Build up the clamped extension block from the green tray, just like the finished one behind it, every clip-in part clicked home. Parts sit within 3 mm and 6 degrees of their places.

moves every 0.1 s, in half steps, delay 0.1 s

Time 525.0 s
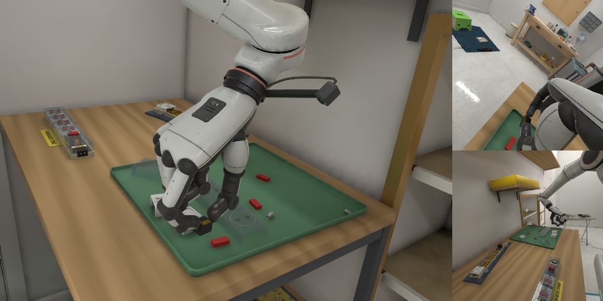C522 R496575367500600500426500432006t525547655i525585657m509564588r486560580l469559573e422473392

R504498560498454499500
R506498582497440501500
R507498595497430501500
R509498600498426499500
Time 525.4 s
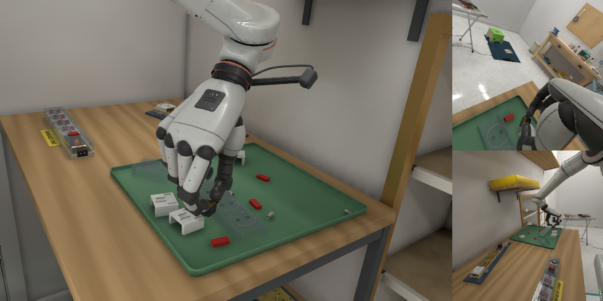C522 R498575381499600498457498410006t525547655i525585657m509564588r486560580l469559573e417470399

R511498601498424499500
R509498600498424499500
R509498600499424497500
R508496602500424496500
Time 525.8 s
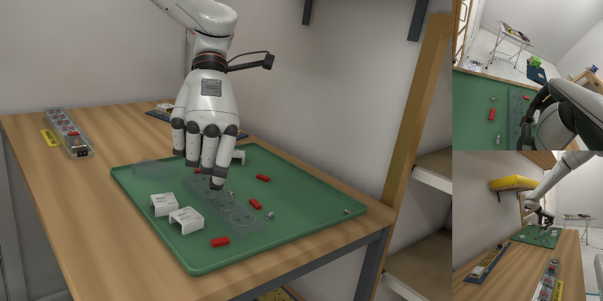C522 R501576403501600495513495401006t525547655i525585657m509564588r486560580l469559573e408465406

R509496600502426497500
R509498600502424497500
R511498601502424497500
R510498598502426497500
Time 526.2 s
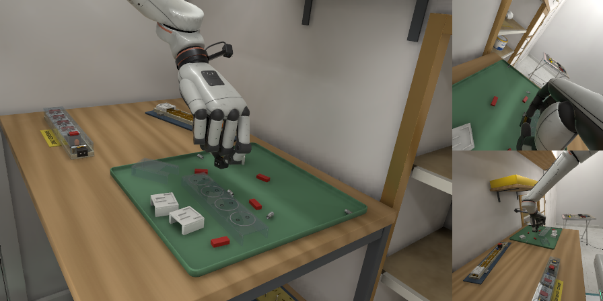C522 R503576428505600495569493428006t525547655i525585657m509564588r486560580l469559573e397461409

R510498598502424497500
R510498598505422496500
R511496597506424497500
R511496597506426497500
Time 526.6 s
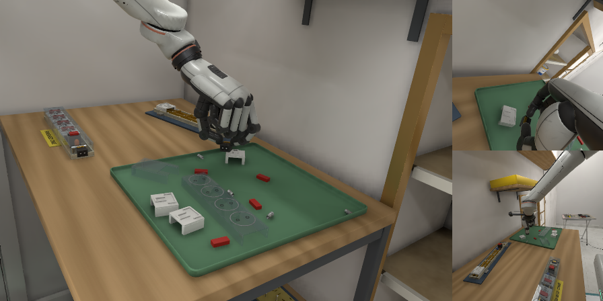C522 R505576447507600498595492471006t525547655i525585657m509564588r486560580l469559573e394460409

R512496595506428497500
R509496568506446497500
R508496542506464497500
R505496526506476497500
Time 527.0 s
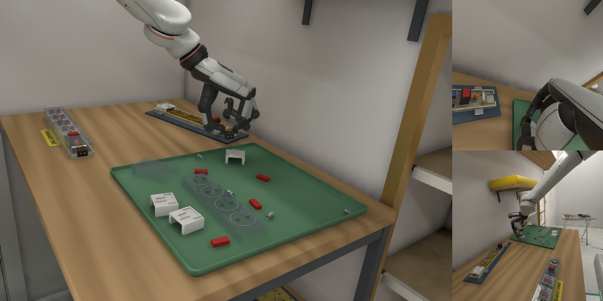C522 R507576466508600502598491519006t525547655i525585657m509564588r486560580l469559573e396460409

R505496526505478499500
R505498526504478500500
R504498528503476499500
R505498526503478499500
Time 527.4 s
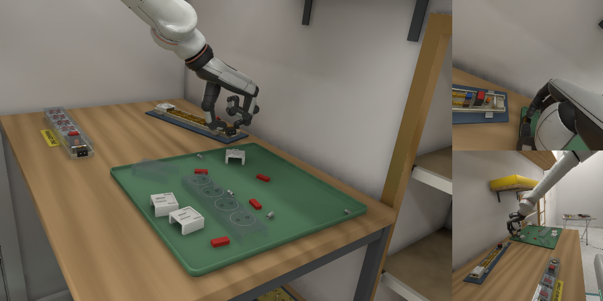C522 R508576472508600505594491533006t525547655i525585657m509564588r486560580l469559573e397461410

R507498525503480499500
R505500524504480500500
R504498525504480500500
R502500524503480499500
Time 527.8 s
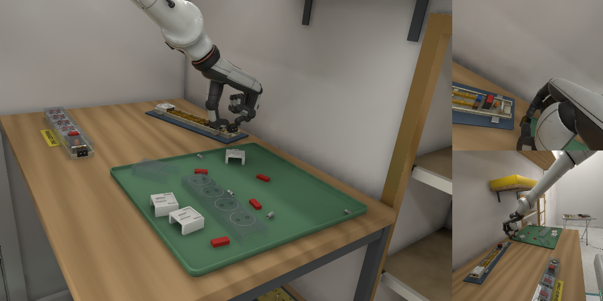C522 R509576479507599507586490550006t525547655i525585657m509564588r486560580l469559573e401463411

R502500524503480499500
R504498525504480500500
R504500533504474500500
R507504543504468500500t501515493r500501499
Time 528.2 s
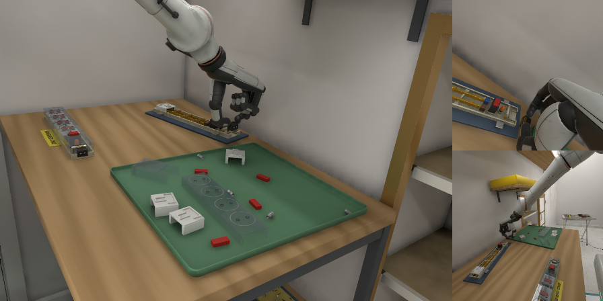C522 R510577485506599509576489564006t525547655i525585657m509564588r486560580l469559573e405465413

R506508541504470500500
R505508524504482500500
R502504508
R500500500503498499500
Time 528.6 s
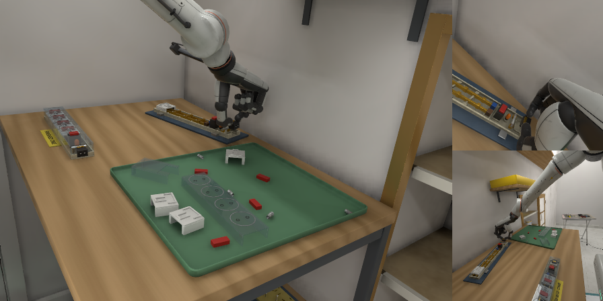C522 R511579491505599510566489574006t525547655i525585657m509564588r486561580l469559572e410468415

hold
hold
hold
hold
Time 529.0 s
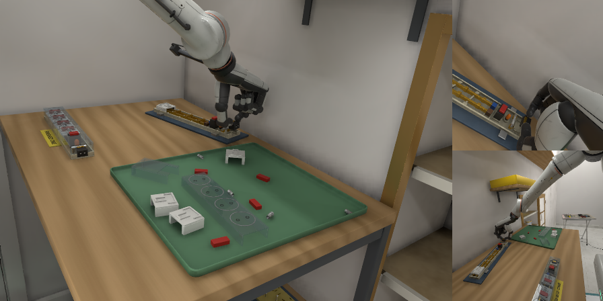C522 R511579491505599511566488575006t525547655i525585657m509564588r486561580l469559572e411468415

hold
R499500497
hold
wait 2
R497498498501502498500
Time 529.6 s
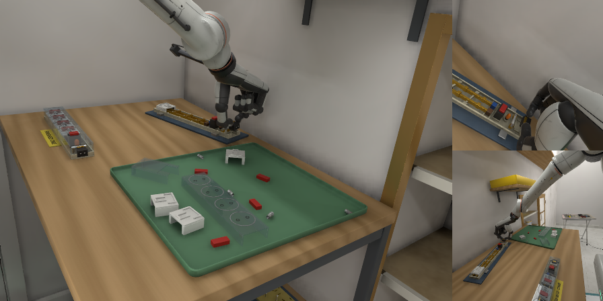C522 R511579491505599511566488574006t525547655i525585657m509564588r486561580l469559572e411468415

R495500497502504497500
R497504498
R499508497
R499510497
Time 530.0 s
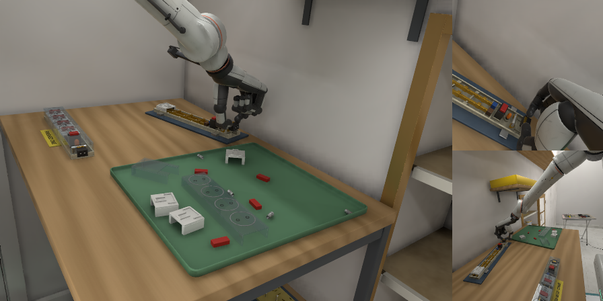C522 R511580491507599512567486573006t525547655i525585657m509564588r486561580l469559572e410468415

R498506499
R497502498
R496500495
hold
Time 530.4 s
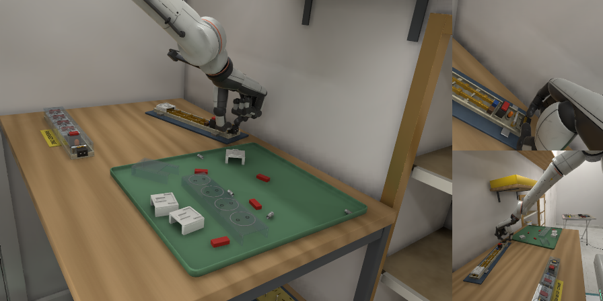C522 R510581491507599512567487573006t525547655i525585657m509564588r486561580l469559572e410468415

R498498496500502500500
R498500499498506503500
R499502502495510504500
R500504500495508504500
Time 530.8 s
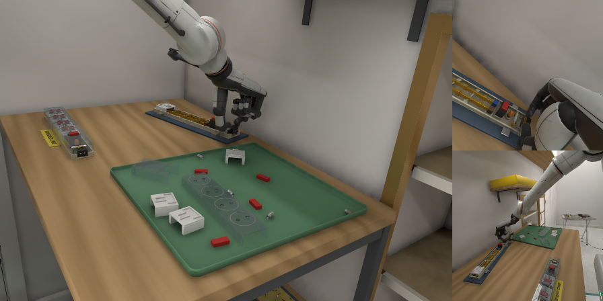C522 R510581491506599511569488571006t525547655i525585657m509564588r486561580l469559572e410468415

R500502500495502504500
R498500499496494502500
R497500501496490502500
R497500505492492507500
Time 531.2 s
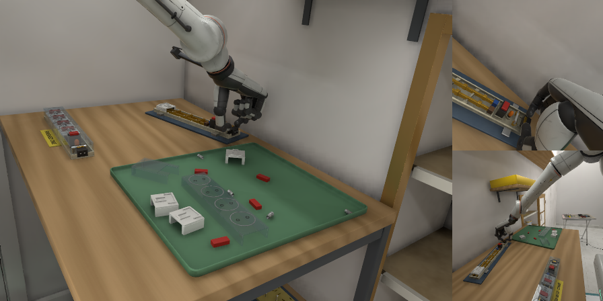C522 R510582491503600508569492572006t524547655i525585657m509564588r486561580l469559572e411469416

R497502505490496510500
R498502503492500507500
R499500502
hold
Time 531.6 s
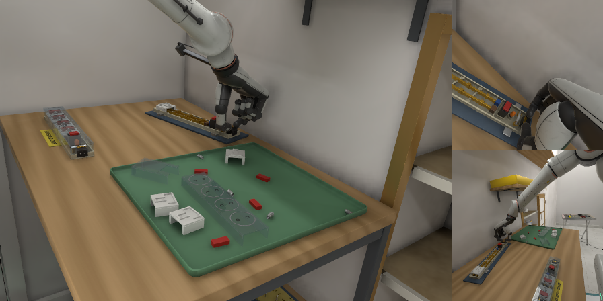C522 R510583492498600501568501574006t524547655i525585657m509564588r486561580l469559572e413471418

R497500501
hold
hold
R498504499
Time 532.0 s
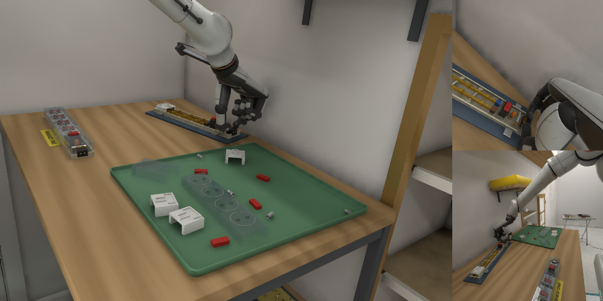C522 R510583492498600501568501574006t524547655i525585657m509564588r486561580l469559572e413471418

R497508498
R497514498
R497520498
R495524497
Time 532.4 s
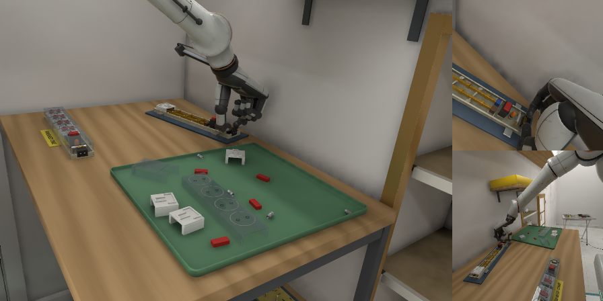C522 R510583492499600501568500574007t524547654i525585656m509564588r486561580l469559572e414471418

R495528497
hold
R495524497
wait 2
R495508497t501508497i501493497
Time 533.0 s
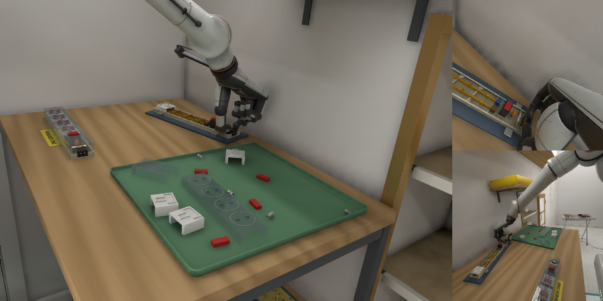C522 R510584492499600502568499574007t524546654i525585656m509564588r486561580l469559572e414471418

R495496497t500500501i500499500
R495494497t500498500i500501500
R497492498t500497500i500501500
R497490498i500501499
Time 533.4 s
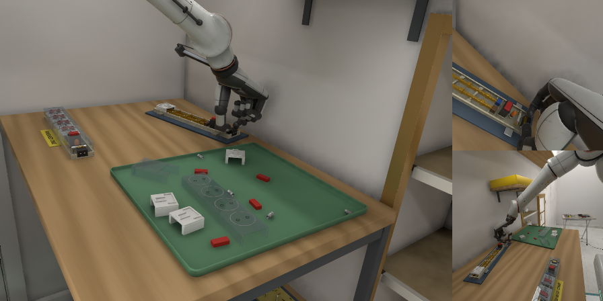C522 R510583492498600501568501574008t524546654i525586656m509564588r486561580l469559572e413471418

R498486499t500499500
R499482497i500502500m500499503r500499502l500499502
R501478498m500499508r500496505l500500504
R501474498m500499508r500497509l500499505
